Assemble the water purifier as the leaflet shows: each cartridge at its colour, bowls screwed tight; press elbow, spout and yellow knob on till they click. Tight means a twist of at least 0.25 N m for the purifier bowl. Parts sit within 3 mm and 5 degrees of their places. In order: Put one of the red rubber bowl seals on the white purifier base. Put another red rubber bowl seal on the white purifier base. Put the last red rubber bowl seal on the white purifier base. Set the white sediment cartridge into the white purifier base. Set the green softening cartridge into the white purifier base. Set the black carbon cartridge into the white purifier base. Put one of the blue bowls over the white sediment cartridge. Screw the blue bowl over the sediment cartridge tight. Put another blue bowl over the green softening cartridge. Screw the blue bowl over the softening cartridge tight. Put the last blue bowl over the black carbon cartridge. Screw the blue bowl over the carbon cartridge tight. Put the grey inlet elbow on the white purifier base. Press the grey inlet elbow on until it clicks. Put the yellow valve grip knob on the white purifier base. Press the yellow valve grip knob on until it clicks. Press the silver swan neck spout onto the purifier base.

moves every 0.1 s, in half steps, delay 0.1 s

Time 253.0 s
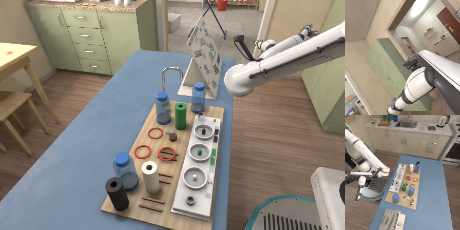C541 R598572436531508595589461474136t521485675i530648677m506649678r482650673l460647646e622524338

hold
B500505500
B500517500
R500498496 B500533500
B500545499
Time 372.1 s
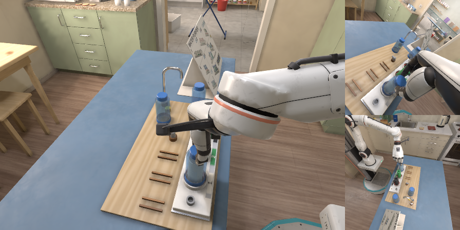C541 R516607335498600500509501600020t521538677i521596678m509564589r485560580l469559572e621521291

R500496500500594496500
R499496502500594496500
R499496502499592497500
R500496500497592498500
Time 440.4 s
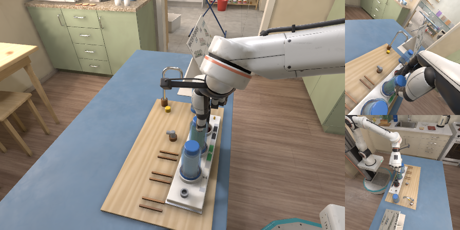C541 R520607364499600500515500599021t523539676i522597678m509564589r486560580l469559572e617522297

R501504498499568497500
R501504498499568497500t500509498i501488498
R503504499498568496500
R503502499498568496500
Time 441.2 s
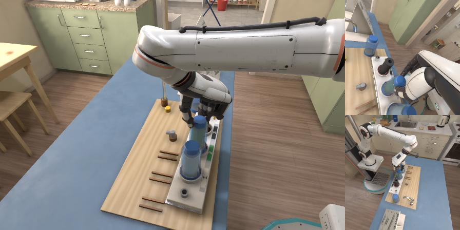C541 R520607364500600501593500538021t523537676i522595678m509564589r486560580l469559572e588538309

R501504498497520498500
hold
hold
R501498498500504500500t500509498i501491498
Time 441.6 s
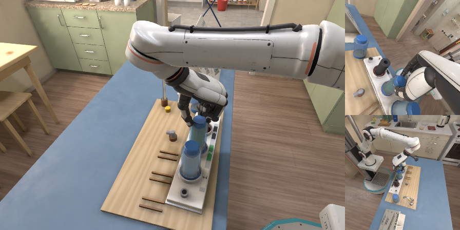C541 R520607364501600500596499529021t523538676i522596678m509564589r486560580l469559572e586540311

R501500498500508500500t500504499i501496499
R501500498499502502500t500499500i501500500
R501500498499490502500i500501500
R501500498500464500500t500498500i499501500
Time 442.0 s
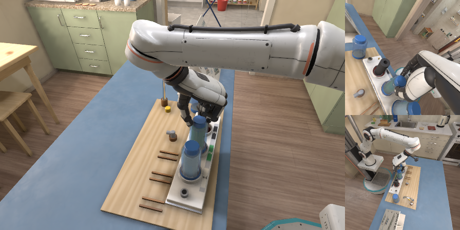C541 R520607364500600500595500530023t523536676i522597678m509564589r486560580l469559572e586540311

R500500500500438500500t500498500i500502500
R503496499500424500500t500496500i500503500
R503496499502420501500t499495500i500504500m500498507r500499502l501498505
R501496498501418503500m500497510r500497509l500498505
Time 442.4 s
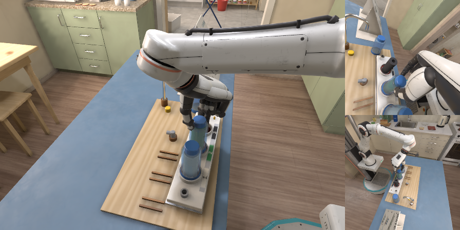C541 R520607364502600499567499574028t522533676i522601678m509563591r486560581l469559573e598530303

R501496498501414503500m500498511r500499507l501497508
R503494499502410504500m499500508r500499504l500499505
R503494499502406504500m499501506r500500503l500500504
R503494499501408503500r500500503l500500502
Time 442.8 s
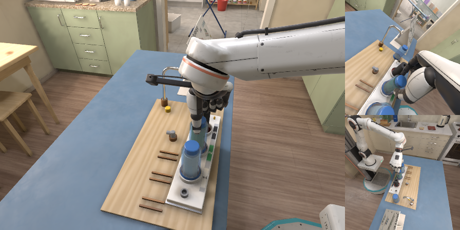C541 R520607364502600499505501600031t522531676i521603678m509561603r486558588l469556581e618522297

R503496499501410503500r500500503l501499503
R503496499501418505500m500500501r500500503l501500502
R504494500501432505500l501500502
R503494502500442504500r500499502
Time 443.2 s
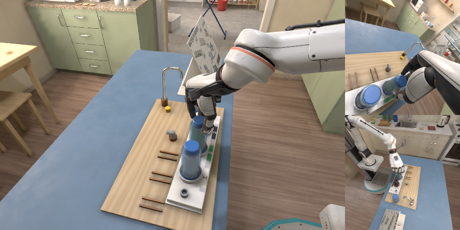C541 R520607364502600500446501584031t522530676i522604678m509562605r486558592l470556584e631520293

R503496502501448503500
R502496504501452503500
R502496501501454503500
R502498501499456502500
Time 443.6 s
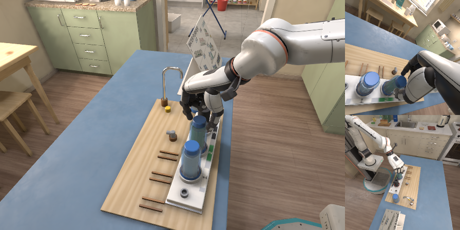C541 R520607364502600501419501558031t522530676i522604678m509562605r486557594l470556585e634519293

R503498502499456502500
R502498504499454502500
R501496503499454502500
R500498500497452501500
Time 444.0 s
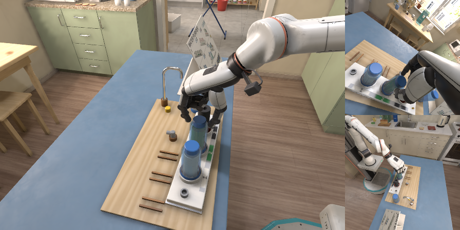C541 R520607364501600501404501528031t522530676i522604678m509562605r486557594l470556585e631520295

R502498501497446501500
R502498501497442501500
R501498503497438501500
R502500501497430501500
